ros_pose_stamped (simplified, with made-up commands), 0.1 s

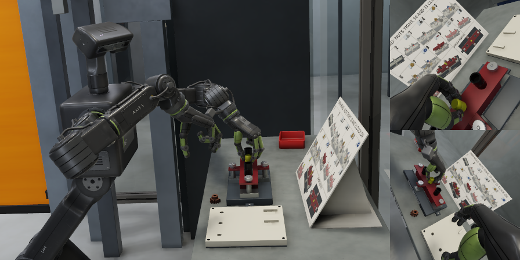R 360 -250 221, 0 0 -100, 86 51 1, 63, tips 15 8 124, 24 86 125, 6 86 126, -10 40 66, -21 39 59. L 487 8 102, 0 0 -100, -94 33 0, 14, tips 15 -32 124, 24 -62 126, 6 -60 124, -10 -43 56, -22 -42 51. Base. Camera 525 -1689 703, -12 95 -28, 99 10 -7
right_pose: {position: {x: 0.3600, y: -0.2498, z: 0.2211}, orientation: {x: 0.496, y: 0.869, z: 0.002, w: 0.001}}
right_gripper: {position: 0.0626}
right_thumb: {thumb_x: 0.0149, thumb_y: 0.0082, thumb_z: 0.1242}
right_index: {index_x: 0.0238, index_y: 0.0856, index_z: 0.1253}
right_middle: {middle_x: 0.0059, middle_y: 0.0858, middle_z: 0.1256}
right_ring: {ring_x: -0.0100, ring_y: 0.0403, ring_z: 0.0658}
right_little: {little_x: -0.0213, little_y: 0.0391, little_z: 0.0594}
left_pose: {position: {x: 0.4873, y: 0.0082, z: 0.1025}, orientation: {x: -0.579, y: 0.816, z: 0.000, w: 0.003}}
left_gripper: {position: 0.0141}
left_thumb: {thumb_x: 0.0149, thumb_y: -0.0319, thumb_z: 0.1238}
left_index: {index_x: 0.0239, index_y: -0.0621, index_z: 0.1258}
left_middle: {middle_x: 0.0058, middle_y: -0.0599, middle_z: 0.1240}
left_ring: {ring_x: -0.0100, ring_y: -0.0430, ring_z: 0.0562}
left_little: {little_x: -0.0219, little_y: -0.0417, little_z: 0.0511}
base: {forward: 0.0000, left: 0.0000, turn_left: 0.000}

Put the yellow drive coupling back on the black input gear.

right_pose: {position: {x: 0.3603, y: -0.2498, z: 0.2210}, orientation: {x: 0.496, y: 0.869, z: 0.002, w: 0.002}}
right_thumb: {thumb_x: 0.0150, thumb_y: 0.0083, thumb_z: 0.1246}
right_index: {index_x: 0.0237, index_y: 0.0858, index_z: 0.1253}
right_middle: {middle_x: 0.0059, middle_y: 0.0859, middle_z: 0.1255}
right_ring: {ring_x: -0.0100, ring_y: 0.0403, ring_z: 0.0657}
right_little: {little_x: -0.0214, little_y: 0.0395, little_z: 0.0590}
left_pose: {position: {x: 0.4870, y: 0.0087, z: 0.0982}, orientation: {x: -0.579, y: 0.815, z: 0.001, w: 0.003}}
left_gripper: {position: 0.0002}
left_thumb: {thumb_x: 0.0169, thumb_y: -0.0439, thumb_z: 0.1203}
left_index: {index_x: 0.0219, index_y: -0.0521, index_z: 0.1228}
left_middle: {middle_x: 0.0055, middle_y: -0.0576, middle_z: 0.1232}
left_ring: {ring_x: -0.0101, ring_y: -0.0433, ring_z: 0.0561}
left_little: {little_x: -0.0213, little_y: -0.0408, little_z: 0.0516}
base: {forward: -0.0001, left: -0.0001, turn_left: 0.000}
